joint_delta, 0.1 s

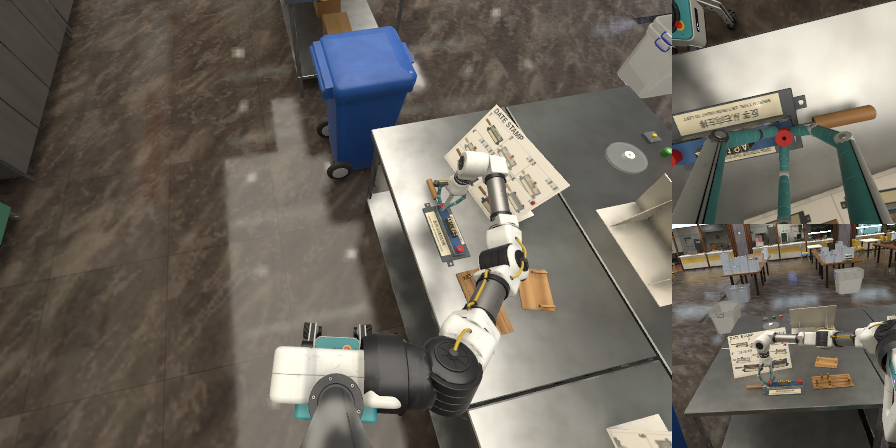R joints 56 41 -44 46 -123 87 -156, 647 -426 904, 0 0 -100, 88 -47 0, 21, tips 0 -17 199, 15 9 200, -15 9 199. Torso joints 494. Base. Camera 39 -8 1997, 42 2 -91, 4 -100 -1

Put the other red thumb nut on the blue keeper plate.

R498498499496499495500485t500512496i483489493m518491493 B500500500
